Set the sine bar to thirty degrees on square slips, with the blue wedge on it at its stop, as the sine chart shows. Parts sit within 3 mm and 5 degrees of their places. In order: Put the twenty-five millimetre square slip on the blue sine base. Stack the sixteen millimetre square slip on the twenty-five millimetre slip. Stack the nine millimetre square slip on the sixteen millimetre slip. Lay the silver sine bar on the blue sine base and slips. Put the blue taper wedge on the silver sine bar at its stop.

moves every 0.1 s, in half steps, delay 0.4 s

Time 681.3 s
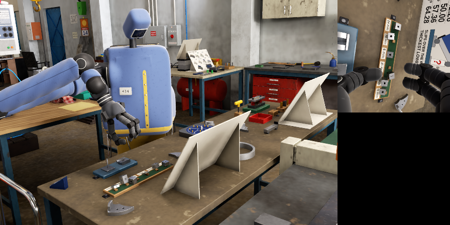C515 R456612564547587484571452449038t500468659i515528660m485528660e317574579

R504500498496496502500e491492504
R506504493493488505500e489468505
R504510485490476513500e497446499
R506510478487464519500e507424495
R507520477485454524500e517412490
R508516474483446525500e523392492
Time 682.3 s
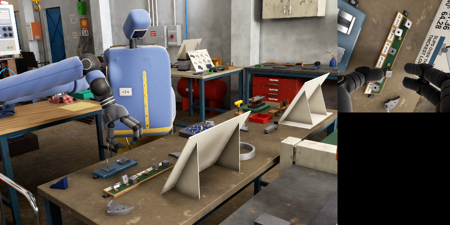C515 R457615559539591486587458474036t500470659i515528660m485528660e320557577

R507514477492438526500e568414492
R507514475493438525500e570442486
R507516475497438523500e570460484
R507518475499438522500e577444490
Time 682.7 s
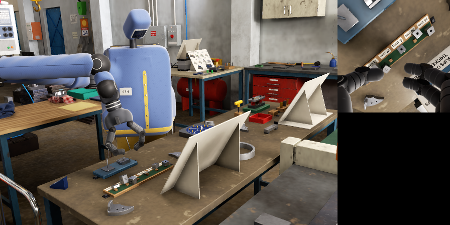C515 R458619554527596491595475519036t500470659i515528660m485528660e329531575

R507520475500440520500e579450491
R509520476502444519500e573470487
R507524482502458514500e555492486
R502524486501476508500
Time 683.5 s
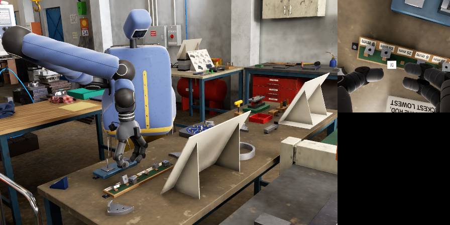C515 R460628543502600500550499587036t500470659i515528660m485528660e359509571

R503498503t500501500i500499500m500499500
R505510502
R508524503499502498500t500504499i500497499m500497499
R508536503t500501500i500499500m500499500
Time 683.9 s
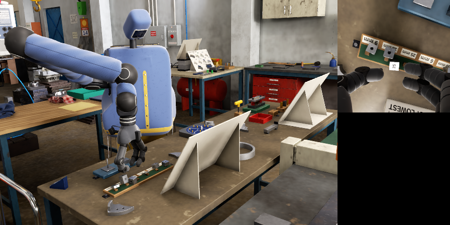C515 R459631542500600501546500589036t500470659i515528660m485528660e362509570

R506538504t500504499i500497499m500497499
R503532503t500500501i500500501m500500501
R501522502
R502512504
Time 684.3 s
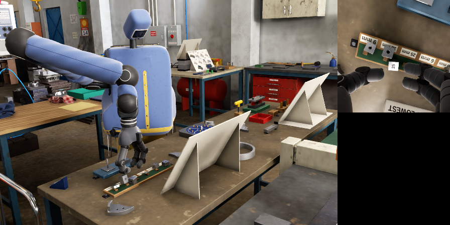C515 R460633542500600500547500589034t500471658i515527660m485527660e362511569

R502504504t500499500
hold
hold
hold
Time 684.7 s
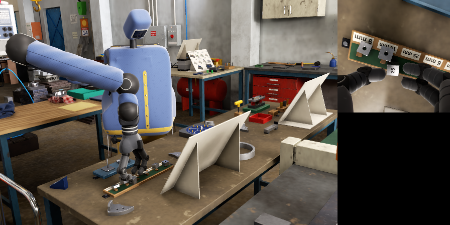C515 R461641542500600500547500588031t500473659i515526660m485526660e363516567

hold
R501498502
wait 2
R500500500t500505500i500495500m500495500
hold
Rt500505500i500494500m500494500
R501498502t500503500i500494500m500494500
Rt500503500i500495500m500494500
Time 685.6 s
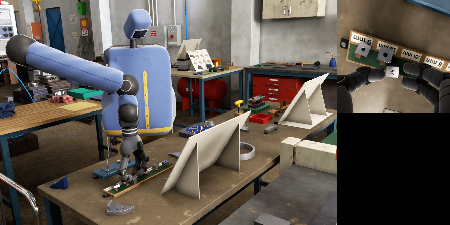C515 R461641542501600500547500588032t500472659i515526660m485526660e363517567

Ri500494500m500494500
Rt500500499i500498499m500499499
Rt500501498i500498498m500498498
hold
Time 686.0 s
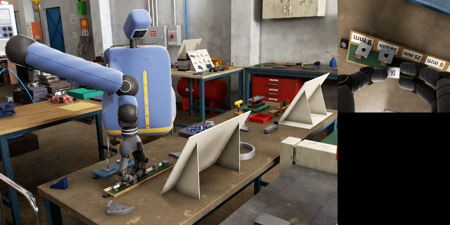C515 R460642542501600500547500588019t500478659i515519661m485519661e362517567

Rt500504499i500496499m500496499
hold
Ri500496499m500496499
R501496502t500505498
R501488502i500495498m500495498
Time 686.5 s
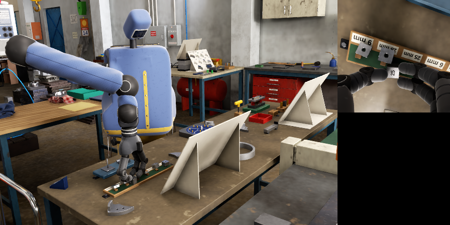C515 R460642542501600500547500588018t500478659i515518660m485518661e362517567

R506476499500502500500t500506497
R518476487500510500500t500507496i500494497m500494497e515490500
R532484473500520500500
R541492464498524501500
R542498462498526501500t500509496i500493497m500493497
R535510469500522500500
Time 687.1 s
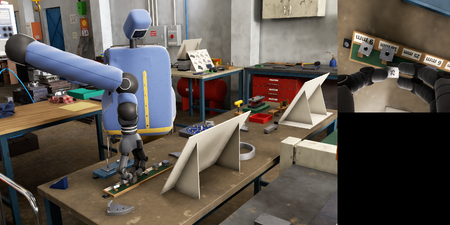C515 R461639541501600500548500588018t500478659i515517661m485517661e362516567

R523518479500516500500
R513522490
R505520498497502499500
R503512503
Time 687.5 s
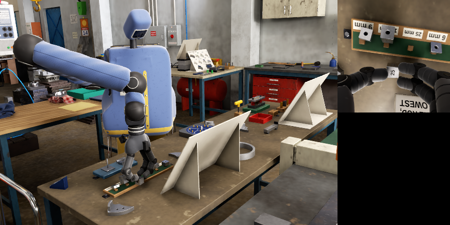C515 R469638534500600500563500578017t500478659i515517661m485517661e370516565

hold
hold
hold
R501498502
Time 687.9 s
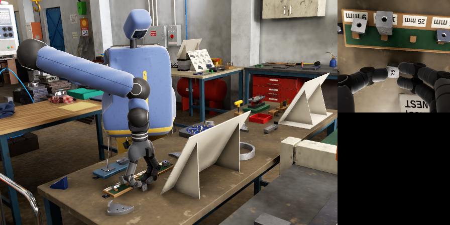C515 R471643531500600500567500575017t500478659i515517661m485517661e374521563

R501502502
R501504502
R503504501
hold
R501498502
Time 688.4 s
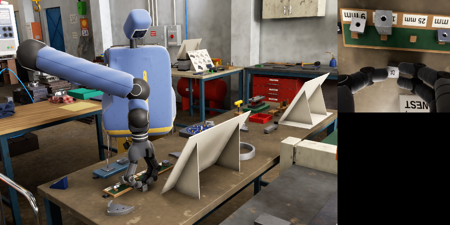C515 R471644531501600500567500575017t500478659i515517661m485517661e374521563

hold
hold
hold
hold
hold
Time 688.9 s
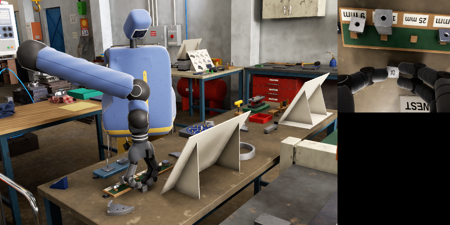C515 R471644531501600500567500575017t500478659i515518661m485517661e374522563

Rm500493496
Rt500504498i500497499m500496498
Rt500499500i500501500m500501500
Rt500498500i500502500m500502500
Rt500497500i500503500m500503500
Rt500495500i500505500m500505500
Rt500492500i500510500m500510500
Rt500494499m500509499
Rt500497499i500506499m500506499
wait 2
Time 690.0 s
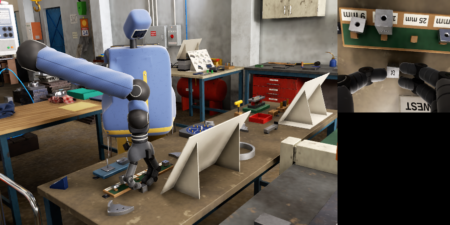C515 R471644531501600500567500575023t500475659i515520661m485520661e374522563

hold
hold
hold
hold
hold
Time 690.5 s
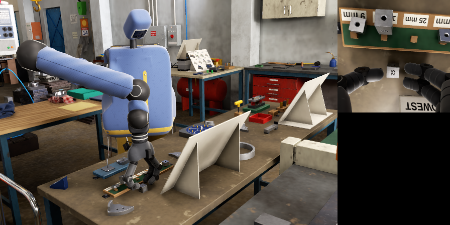C515 R471644531501600500567500575037t500469658i515529660m485529660e374522563

R503484503502498499500
R501472502503492497500
R499468498507478490500
R497472497512466484500
R496474495519454478500
R498476495519448474500
R500478496517446470500e460514504
R498482496514448468500e465514505
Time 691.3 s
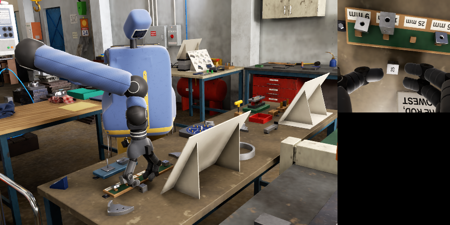C515 R471640531504600502561496579037t500469658i515529660m485529660e371520564

R498484496512448464500e469518503
R498488496512450462500
R499490498508452459500
R497494499506454458500
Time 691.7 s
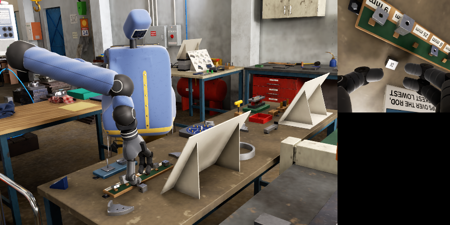C515 R471635530518596519526477594037t500470658i515529660m485529660e362522565

R497496499504458459500
R500496500503464463500
R503496501503474472500
R503498501501484482500
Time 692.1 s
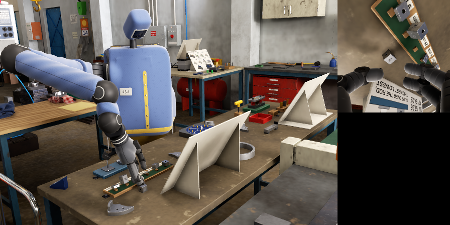C515 R470632530533587536482468593037t500469658i515529660m485529660e356526566

R501498502500492491500
hold
hold
hold
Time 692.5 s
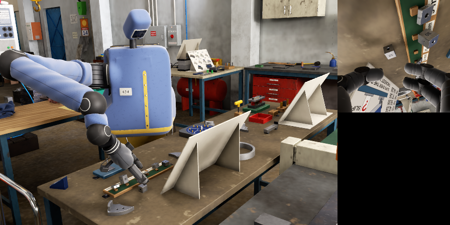C515 R470632529544576548451475584037t500469658i515529660m485529660e353530565

Rt500504504i500496502m500496502
hold
Rt500505503
Rt500507501i500496502m500496502
Rt500508500
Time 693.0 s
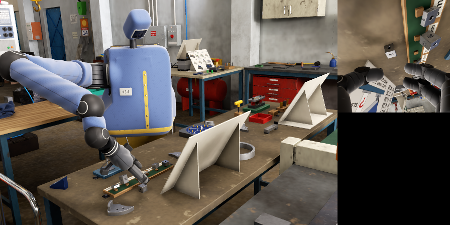C515 R470632529545574550447477582037t500469658i515529660m485529660e353531565

Rt500508500i500496502m500496502
Rt500508499i500496501m500496501
Ri500496501m500496501
Rt500504500i500496501m500496501
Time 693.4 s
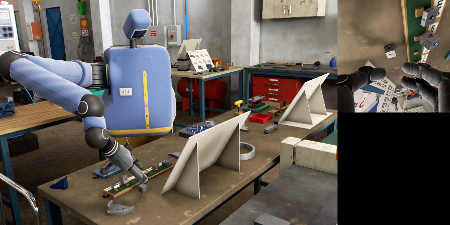C515 R470632529545574550447477582027t500475662i515525662m485525662e353531565

Rt500502501i500496501m500496501
Ri500496501m500496501
Rt500500502i500496501m500496501
Rt500499502i500497501m500497501
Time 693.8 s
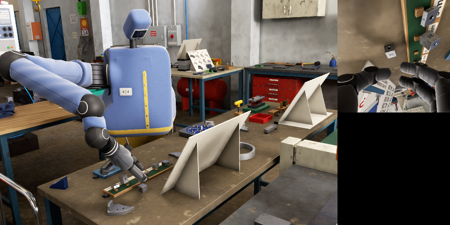C515 R470632529545574550447477582013t500485662i515520664m485520664e353531565

Rt500490508i500508507m500508507
Rt500469516i500532515m500532515
Rt500440515i500552514m500555514
Rt500437506i500563505m500563505
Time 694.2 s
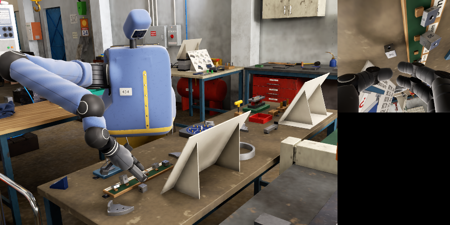C515 R470632529545574550447477582007t500486663i515516666m485516666e353531565

Rt500453497i500545498
Ri500525496m500524495
Rt500491497i500509497
Rt500496499i500504499
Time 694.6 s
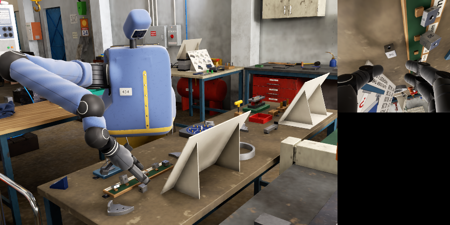C515 R470632529545574550447477582066t500456680i515544680m485544681e353531565

Rt500498498i500503498m500503498
Rt500499499i500493502m500492502
Rt500512504i500490503m500490503
Ri500490503m500490503
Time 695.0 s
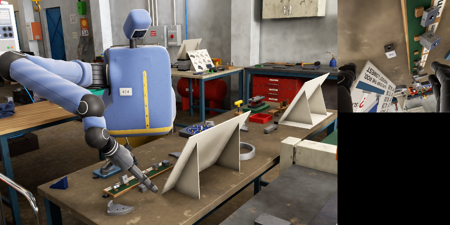C515 R470632529545574550447477582153t500409677i515589679m485589678e353531565

Rt500512505i500490503m500490503
Rt500512504i500490503m500490503
Rt500512503i500490502m500490502
Rt500512503i500490502m500490502
